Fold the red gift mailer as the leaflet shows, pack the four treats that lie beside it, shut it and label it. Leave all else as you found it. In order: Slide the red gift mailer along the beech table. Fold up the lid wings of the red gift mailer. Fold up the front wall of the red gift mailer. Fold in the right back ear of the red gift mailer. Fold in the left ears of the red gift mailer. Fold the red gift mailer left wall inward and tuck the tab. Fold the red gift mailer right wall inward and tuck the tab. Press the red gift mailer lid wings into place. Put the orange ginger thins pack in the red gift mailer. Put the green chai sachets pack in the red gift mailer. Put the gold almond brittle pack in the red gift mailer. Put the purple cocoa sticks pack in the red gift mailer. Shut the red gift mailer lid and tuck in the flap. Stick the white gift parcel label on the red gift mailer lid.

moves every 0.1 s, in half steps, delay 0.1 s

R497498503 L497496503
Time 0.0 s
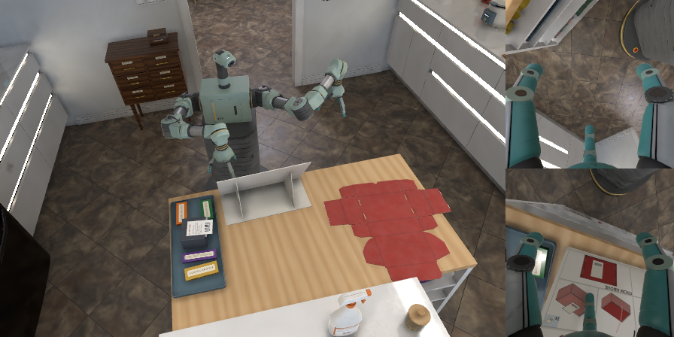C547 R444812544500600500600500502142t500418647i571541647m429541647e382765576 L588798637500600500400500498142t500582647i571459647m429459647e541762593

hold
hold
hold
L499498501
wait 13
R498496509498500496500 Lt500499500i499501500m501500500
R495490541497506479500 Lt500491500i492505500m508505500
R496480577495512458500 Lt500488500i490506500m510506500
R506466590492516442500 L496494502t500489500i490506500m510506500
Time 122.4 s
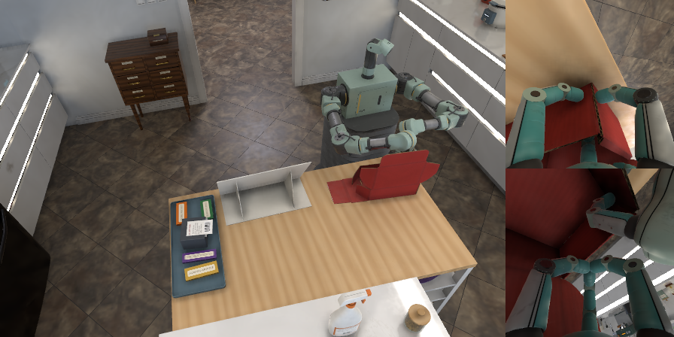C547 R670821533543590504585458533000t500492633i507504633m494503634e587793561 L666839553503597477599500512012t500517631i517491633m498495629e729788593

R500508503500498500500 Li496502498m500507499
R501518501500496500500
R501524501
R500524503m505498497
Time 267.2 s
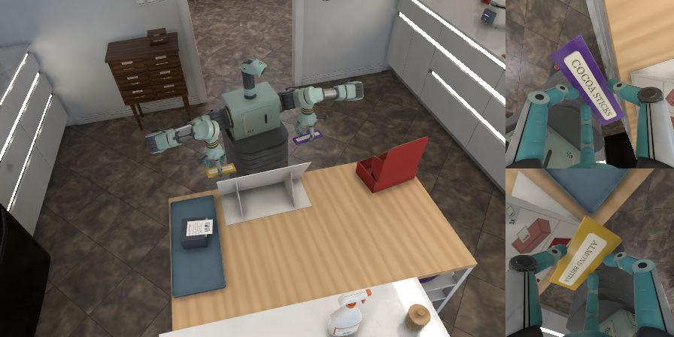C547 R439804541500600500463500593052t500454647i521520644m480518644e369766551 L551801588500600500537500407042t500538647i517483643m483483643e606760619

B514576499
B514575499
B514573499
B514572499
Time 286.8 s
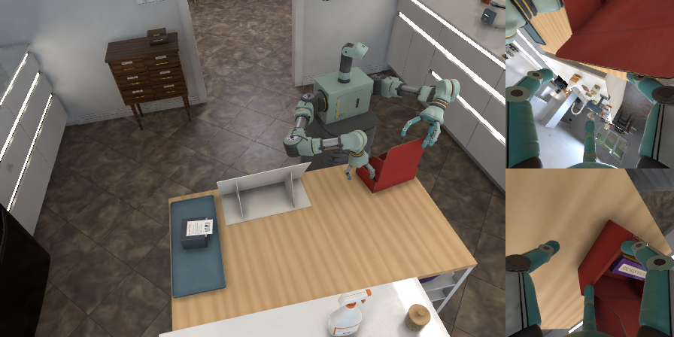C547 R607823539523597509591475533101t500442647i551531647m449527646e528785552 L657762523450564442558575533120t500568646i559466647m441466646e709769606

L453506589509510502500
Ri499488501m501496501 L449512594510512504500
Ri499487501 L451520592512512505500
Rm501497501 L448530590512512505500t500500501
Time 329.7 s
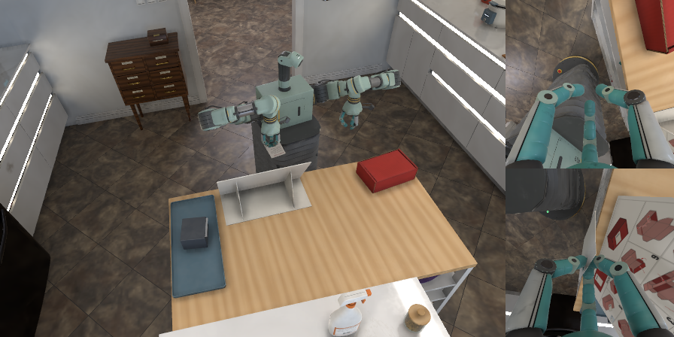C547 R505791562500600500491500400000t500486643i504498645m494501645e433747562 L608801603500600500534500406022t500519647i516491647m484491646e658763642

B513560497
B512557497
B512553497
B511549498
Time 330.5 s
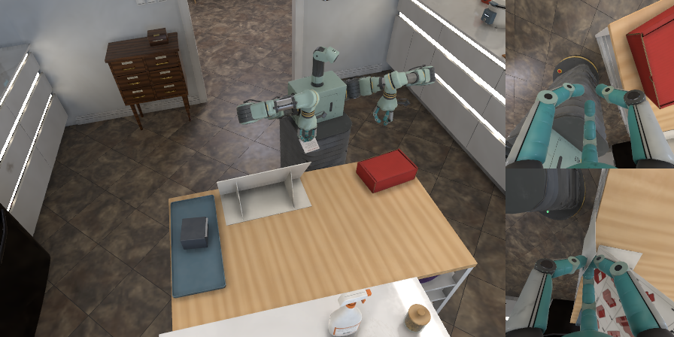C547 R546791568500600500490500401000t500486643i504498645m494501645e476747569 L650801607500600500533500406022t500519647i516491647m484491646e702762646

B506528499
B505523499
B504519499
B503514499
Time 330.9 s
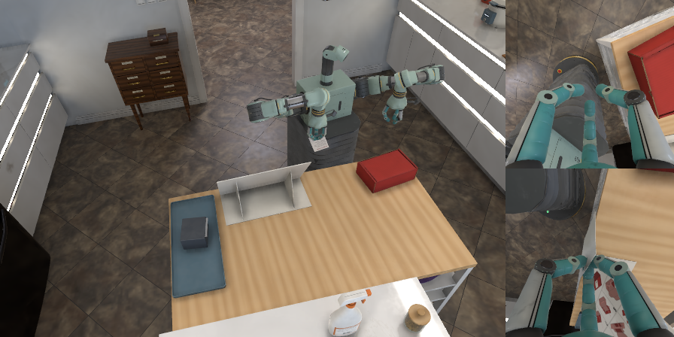C547 R557791569500600500489500401000t500486643i504498645m494501645e487747571 L661801608500600500533500406022t500519647i516491647m484491646e714762647

B502509499
hold
hold
hold
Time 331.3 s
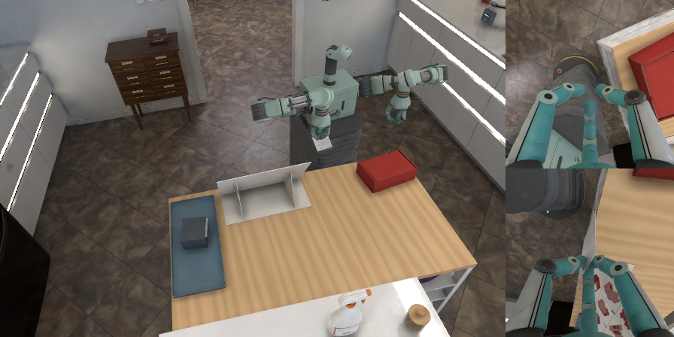C547 R560791570500600500489500401000t500486643i504498645m494501645e491747571 L664801608500600500533500405022t500519647i516491647m484491646e718762647

R542498492489498504500 L508498470
R591498479478494507500 L522498436
R628500469469492510500 L531498407
R641500464467492511500 L535500400
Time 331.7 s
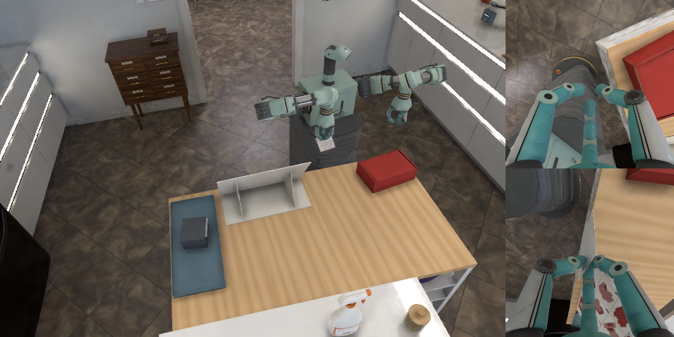C547 R568791567498600493491493401000t500486643i504498645m494501645e497744570 L665801602500600500533500405022t500519647i516491647m484491646e718762646

R638500467465492509500 L531498399
R635500467465490506500 L526496401
R633500468465490506500 L524496401
R634502463466492508500 L524498401499498499500
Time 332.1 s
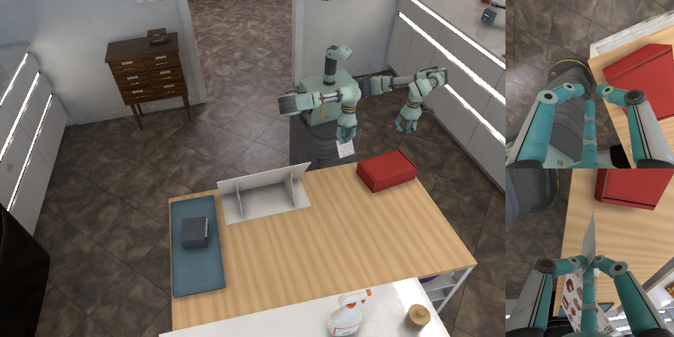C547 R591791561492596474497474404000t500486643i504498645m494501645e523736567 L671801585499600501533501405022t500519647i516491647m484491646e714761638

R634502460466492508500 L519500400
R633504458466492508500 L516502397
R632506456466492508500 L509504396
R630506455468492509500 L505506395
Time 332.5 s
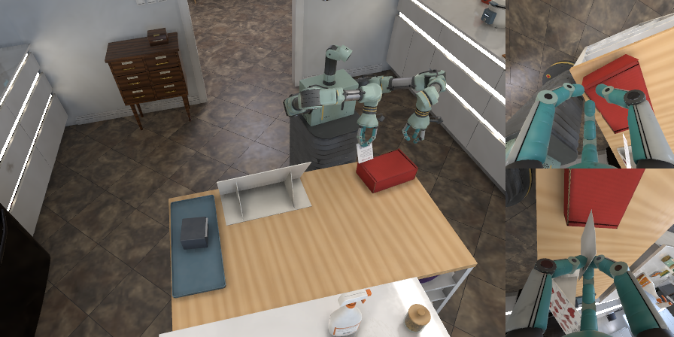C547 R614792553489589456503456410000t500486643i504498645m494501645e547733570 L674802568499600501533501406022t500519647i516491647m484491646e708759629

R629508454469492508500 L502506395
R622508456469492508500 L502506401497500497500
R586504466478492504500 L500504431
R544500483
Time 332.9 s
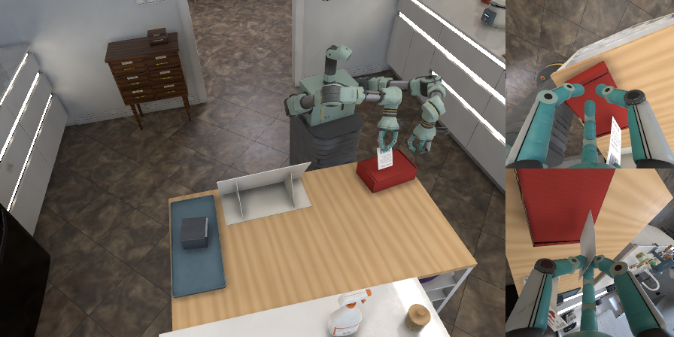C547 R635794545486580441509442419000t500486643i504498645m494501645e571735578 L676803551500600501533501406022t500519647i516491647m484491646e699758617

hold
hold
R496496502499500499500
L499496501
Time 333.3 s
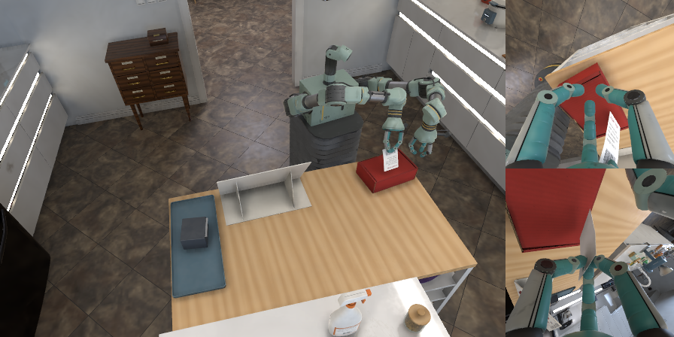C547 R639794544487578438511439421000t500486643i504498645m494501645e576737580 L675803548500600500533500406022t500519647i516491647m484491646e696759614

R497510500
R497530503
R494548510 L499496501
R489554522e504530477
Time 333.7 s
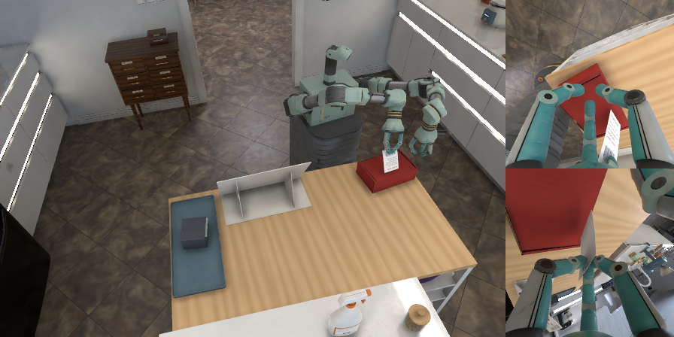C547 R639796544487577438510439422000t500486643i504498645m494501645e577737579 L676803548500600500533500406022t500519647i516491647m484491646e696759614

R485552535 L484500497
R483548541 L460504491
R483550541i484495490 L438510485
R483552538t500502499i489498494m512496494 L425512482
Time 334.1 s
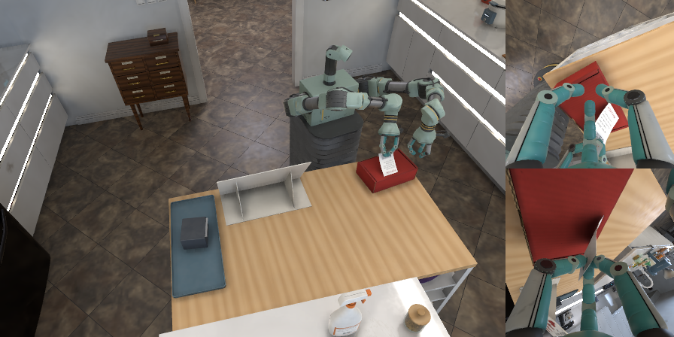C547 R637806549487577438510439422001t500486644i504498645m494501645e577741577 L673804547500600500533500406022t500519647i516491647m484491646e695759613

R485556535 L422514479
R489558530 L422512479
R491548522t500503499i488498494 L437510484
R494530513m512495493 L460504491
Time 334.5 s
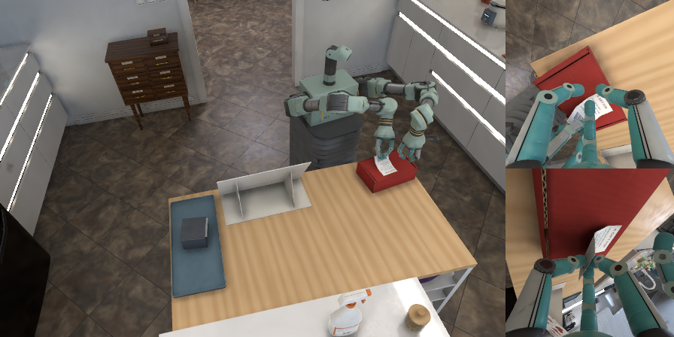C547 R635815554487577438510439422001t500485644i504498645m494501646e578744575 L660806543500600500533500406022t500519647i516491647m484491646e689760607

Rm513495493
Rt500504498i487497493m513495492 L493498502
Ri486497493m514495492
Rt500505498
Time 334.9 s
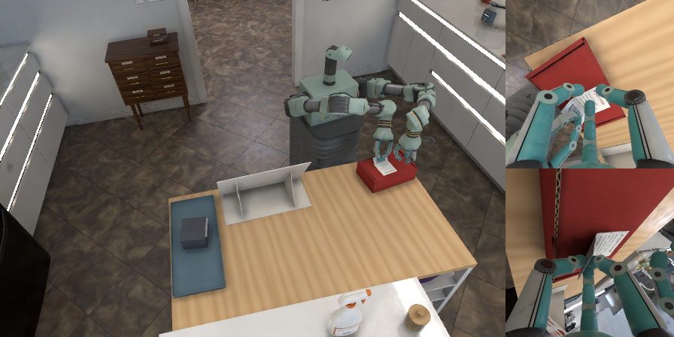C547 R635818555487577438510439422001t500485644i505498645m494501646e579746574 L657807542500600500533500406022t500519647i516491647m484491646e687760605

Ri486496492m515494491 L490498499
Ri485496491 L458504490
Rt500506498 L424514481
Rm516493490 L408532480
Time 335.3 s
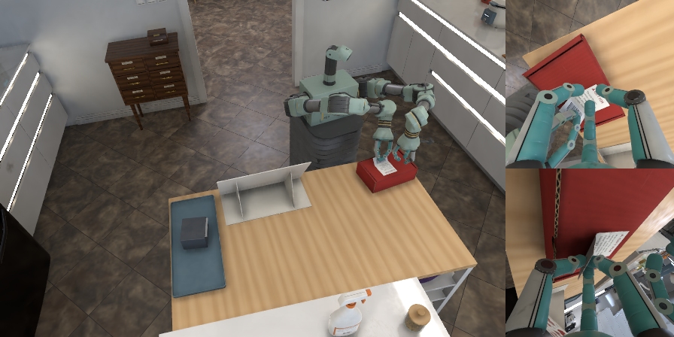C547 R635818555487577438510439422001t500486644i504498646m494501646e579746574 L654808541500600500533500406022t500519647i516491647m484491646e686761604

Rt500506497i484495490 L418548487
Rt500507497i483495490m517493490 L448558499500500500500
L472560507
Rm517493489 L489548509
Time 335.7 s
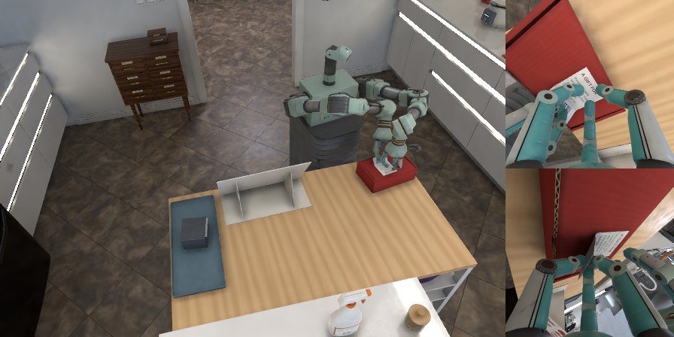C547 R635818555487577438510439422000t500486644i504498646m494501646e579746574 L642816539501600500533500406022t500519647i516491647m484491646e679765598

Rt500508496i482494489m518492488 L496536507
L497528503
L499522501
L499520501
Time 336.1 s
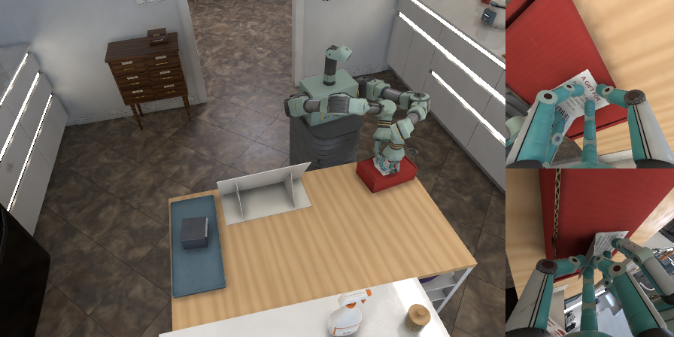C547 R635818555487577438510439422000t500486644i504498646m494501646e579746574 L642821540500600500533500406022t500519647i516491646m484491646e681770598

L499520501
hold
hold
Rt500504498i490497495m510496495 Li501499502
Rt500499500i499500500m501500500
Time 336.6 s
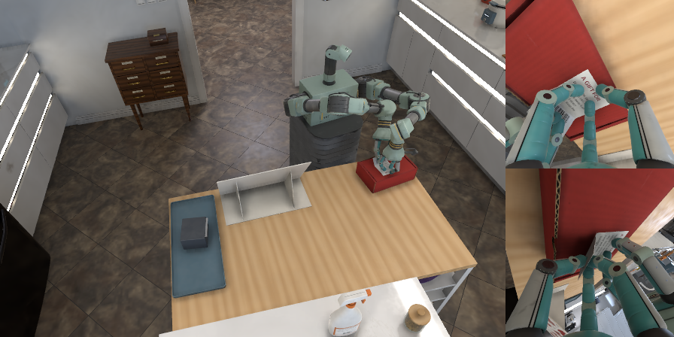C547 R635818555487577438510439422000t500486644i504498646m494501646e579747574 L642821540500600499533499406022t500519646i516491646m484491646e681770598

Rt500498500i501501500m499501500 Lm499499501
Rt500497500i502501499m498501499
Rt500497500i503502499m497502499
Rt500491500i510507500m491506499
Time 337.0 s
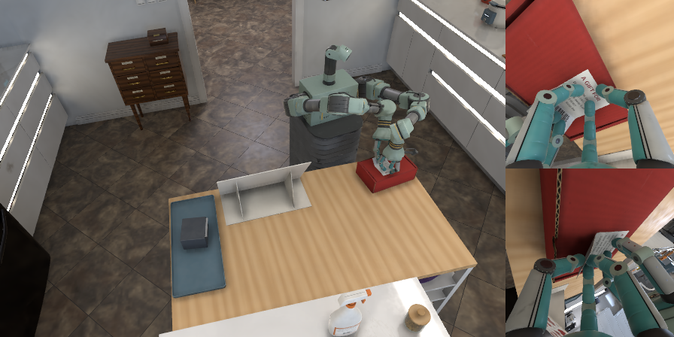C547 R635818555487577438510439422005t500483645i506498646m492502647e579747574 L642821540500600499533499406022t500519646i516491646m484491646e681770598

Rt500483501i516513501m486510500
Rt500482501i514512501
Rt500486501m492506501 Li502499503m499499502
Rt500489500i504504500
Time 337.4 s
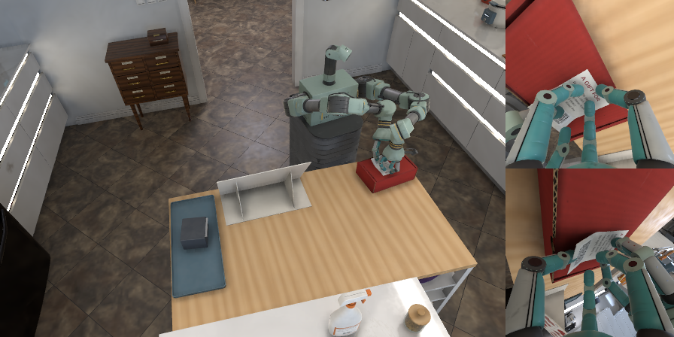C547 R634818555487577438510438422034t500470645i520510646m480511646e579747574 L642821540500600500533500406022t500519646i516490646m484490646e681770598

Rt500489501m499502500
R499500507
Rt500491502
hold
R499500507t500491503 Lm498499501
R499500507
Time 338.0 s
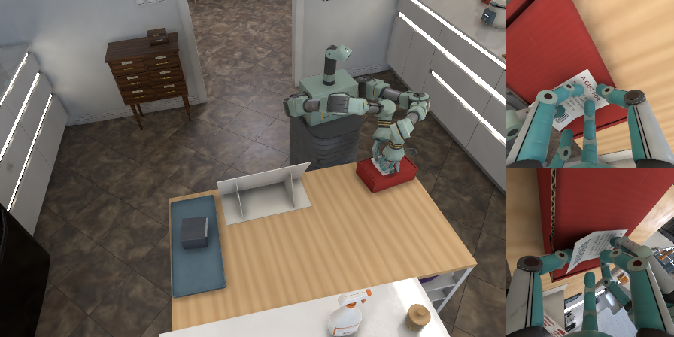C547 R634818555487577437510438422040t500467645i522512646m478513646e579746574 L641821540500600500533500406022t500519647i516491646m484491647e681770597

Rt500491503
R499502507 Li503498503m498499501
R494502516
R488504532
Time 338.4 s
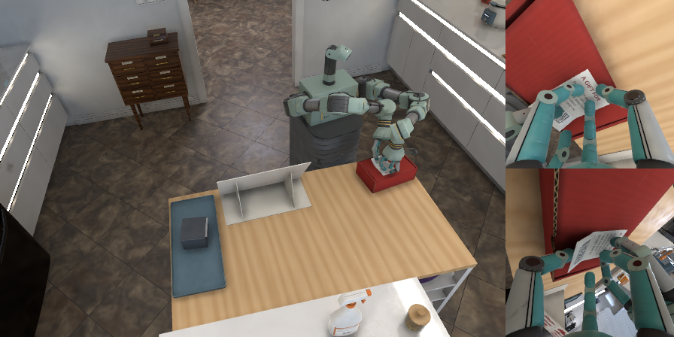C547 R635817556488577438510438422040t500466646i522512646m478513646e579746574 L642821540500600500533500406022t500519647i516491646m484491647e681770597

R482504548t500492502
R477504557 Li504498503
R463494548t500492502e489490498 Lm498498501
R442476526
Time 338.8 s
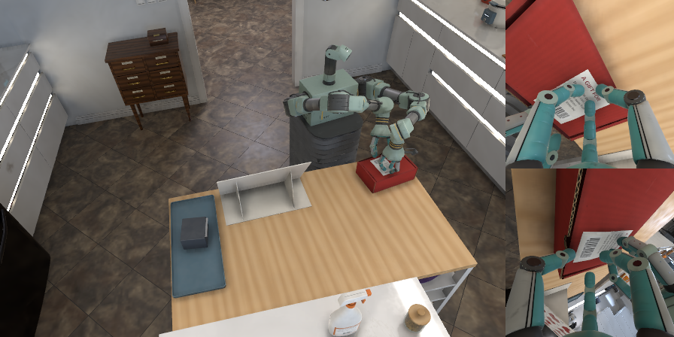C547 R633817562488577437510438422039t500468646i522512646m478513646e579745576 L642821540500600500533500406021t500519647i516491646m484491647e681770597

R417456494t500494501
R402438466t500508499
R392432453t500512498 L497510500i505497504m498498502e500518494
R392428447t500512498 L497488500e496504496
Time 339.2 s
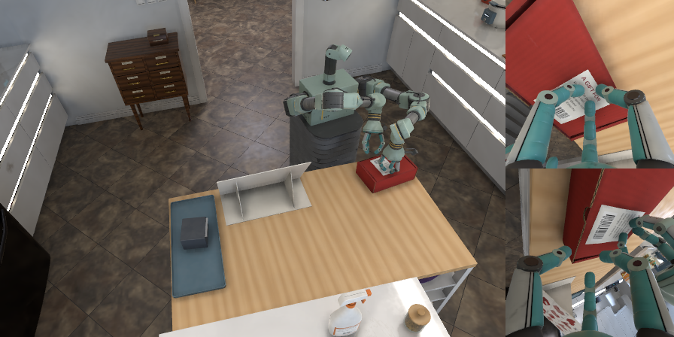C547 R622812563488577438510439422044t500462648i522512646m478513646e570739573 L642821540500600500533500406021t500519647i515491646m483491646e681770597

R390428446t500507499 L491478519i506497504e506494505
R390426446 L481478555
R408438459 L476488572i500500499m501501499
R442458478 L481510558i497502497
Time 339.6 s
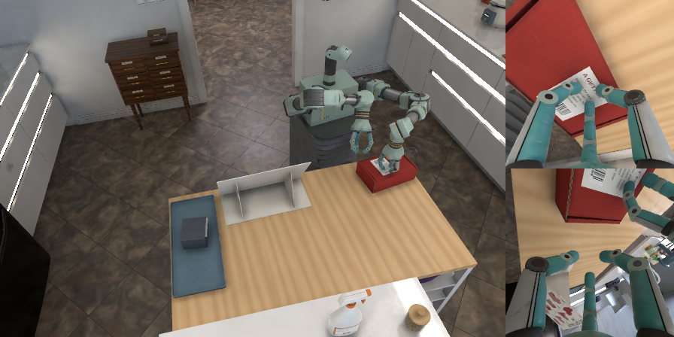C547 R604800553488578438510439421036t500473646i522512646m478513646e547732571 L641819542500600500533500406027t500519647i520488650m482489648e682769598

L490526529
L499532507i498501498m501501499
L500528500
L500522500
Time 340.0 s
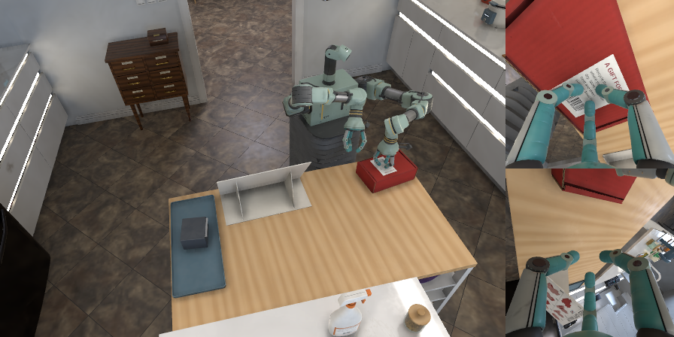C547 R596795550488577438510439422036t500474646i522512646m478513646e538730572 L638822549500600499533499406023t500518646i517490647m483490647e686771600

L501510501
L501488501
R500500500 L495476517i499501500
L486472546t500502501
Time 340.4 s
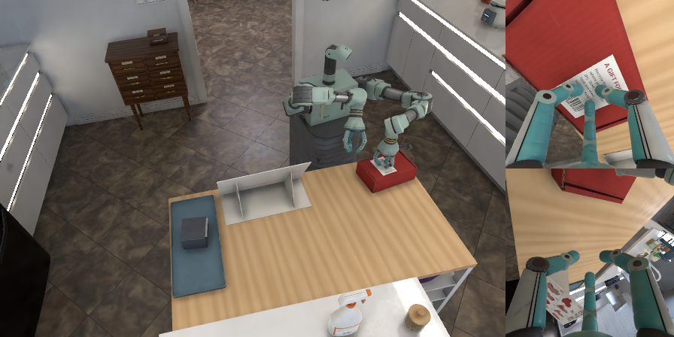C547 R596795550487577438510439422036t500474646i522512646m478513646e539730572 L638822549500600499533499406022t500518646i517490646m483491646e686771600

L478484561t500501500
L483508549
L490526523t500499500
L498532506i501500500
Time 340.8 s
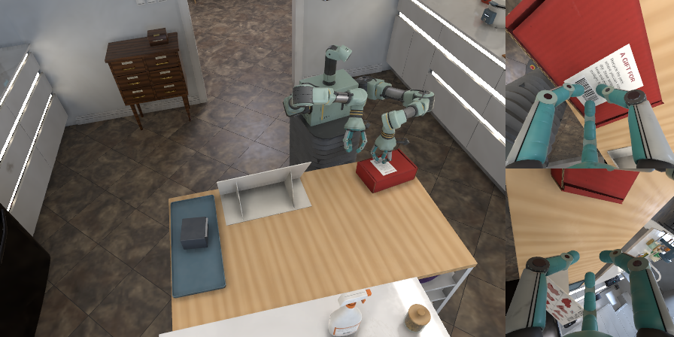C547 R597795551487577438510439422036t500474646i522512646m478513646e539729572 L636819556500600500533499406022t500520647i516491646m483491646e688770602

L499526501
L499520501
Lt500502501
Li500500501
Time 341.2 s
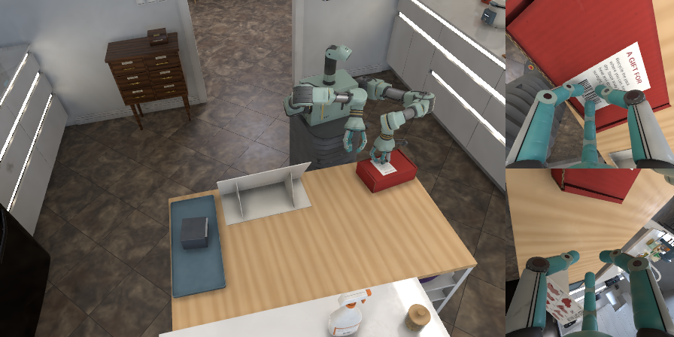C547 R597795551487577438510439422036t500474646i522512646m478513646e539729572 L636822557500600499533499406021t500518646i516491646m484491646e689772602

hold
Lt500502502i500499501
hold
Lt500503502
Li501499501m500500501
Lt500504502
R500498500
Lt500504502
R500498497
Lt500505502
hold
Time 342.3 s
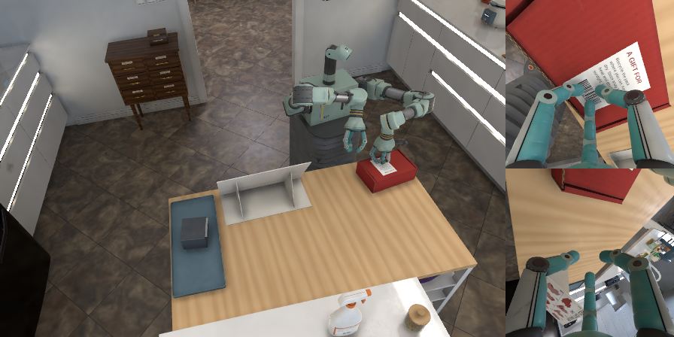C547 R597795551487577438510439422036t500474646i522512646m478513646e539730572 L636822557500600499534499406021t500518646i516491646m484491646e689772602

Lt500505503i501499502
Lt500505503
Rt500496500i504503500m496502500 L499516501t500510503i505496502m495496502
Rt500488500i510507500m489506500 L499500501t500521502i515490501m486491501
Rt500489500i510506500 L500476503t500530501i523485500m478486500
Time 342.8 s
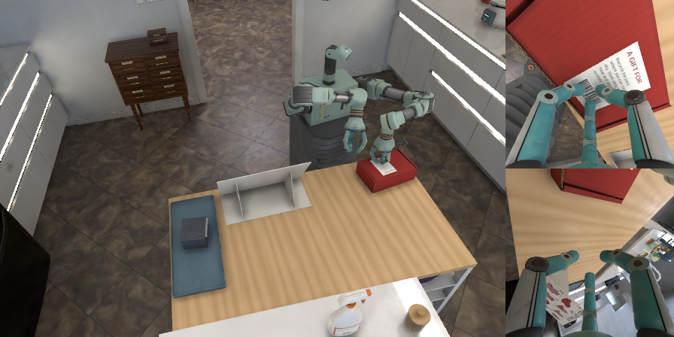C547 R597795550487577438510439422040t500471646i524514646m476514646e539730572 L636822557500600499533499406021t500518646i516491646m484491646e689772602

L507440507t500532500i524485499m477486499
L517410517t500517499i511494499m489494499
L541412539t500497499i500501499m500500499
L566438561t500489500i495504500m504503500
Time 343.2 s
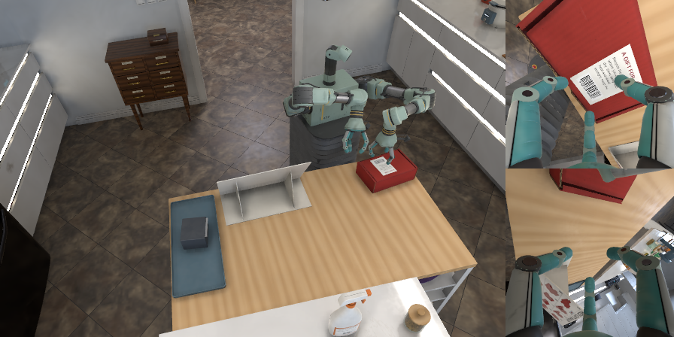C547 R597796550487577438510439421060t500462646i533519646m467519647e539730572 L637813558500600500533500406077t500550647i539477646m462478646e688767603

L590464574t500490500i495503500m504503500
L600478580e583502584
R501500501 L601482582t500498500
L600484583
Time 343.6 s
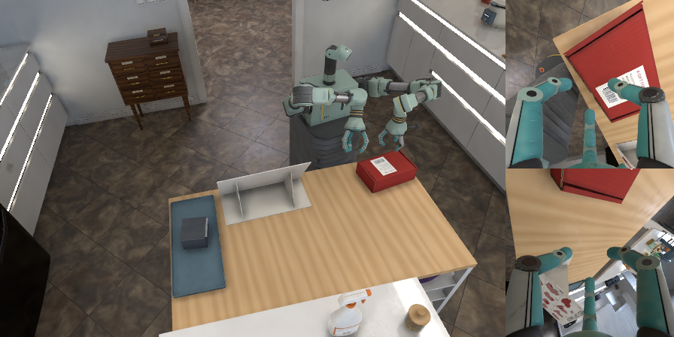C547 R597795550487577438510439422060t500462646i533519646m467519647e539730572 L652806569500600499533500406062t500539647i533481646m466481646e699762615

L597484583t500499500
L593484579
L564488557
L533492532
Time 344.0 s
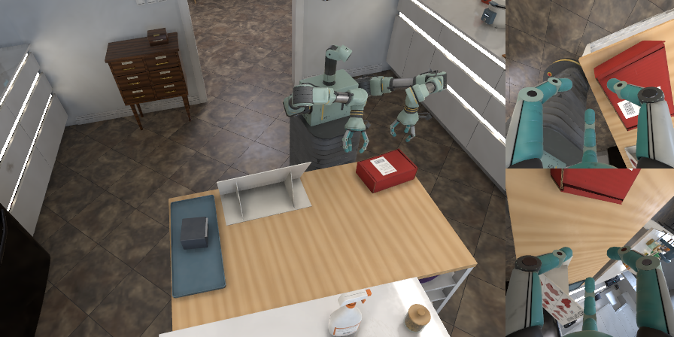C547 R597796550487577438510439422060t500462646i533519646m467519647e539730572 L668804583500600499533500406061t500538647i533481646m467481646e712763632

hold
hold
hold
hold
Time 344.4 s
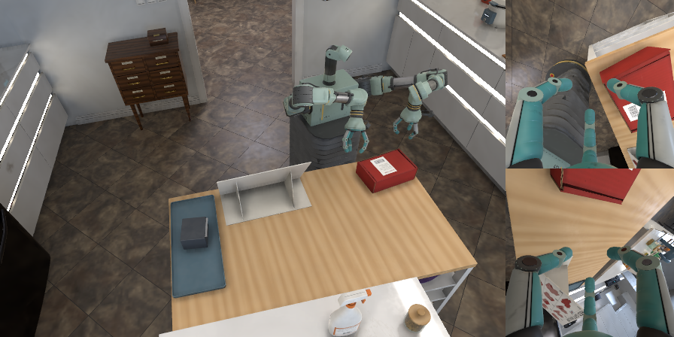C547 R597796550487577438510439422060t500462646i533519646m467519647e539730572 L671804585500600500533500406061t500538647i533481646m467481646e714763637

hold
L499498501
R496496504
hold
hold
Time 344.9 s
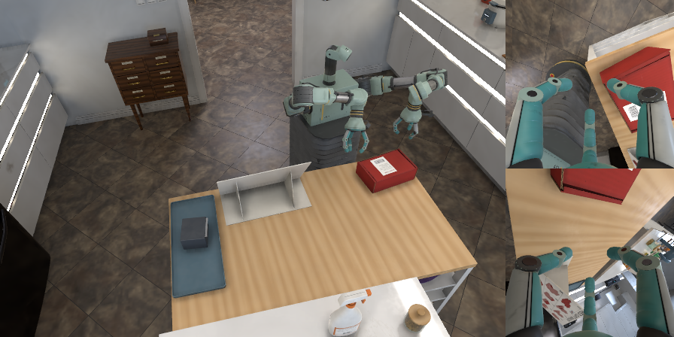C547 R597796550487577438510439422060t500462646i533519646m467519647e539730572 L671804585500600500533500406061t500538647i533481646m467481646e714763637

hold
hold
hold
hold
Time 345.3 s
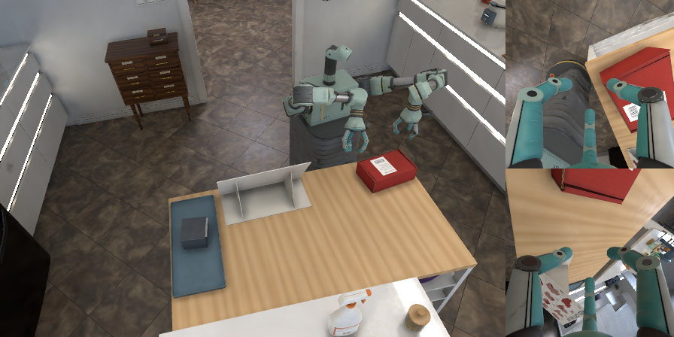C547 R597795551487577438510439422060t500462646i533519646m467519647e539730572 L671804585500600500533500406061t500538647i533481646m467481646e714763637

hold
hold
hold
hold
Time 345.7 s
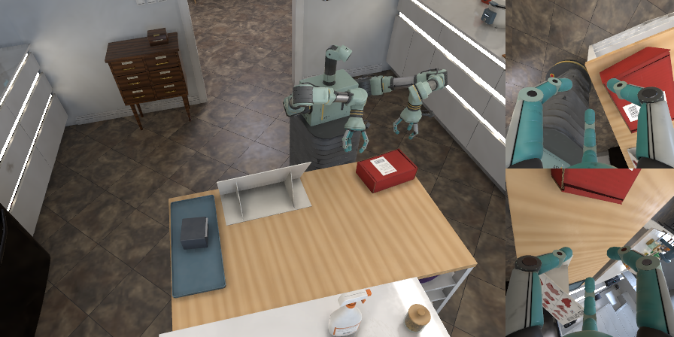C547 R597795551487577438510439422060t500462646i533519646m467519647e539730572 L671804585500600500533500406061t500538647i533481646m467481646e714763637

done
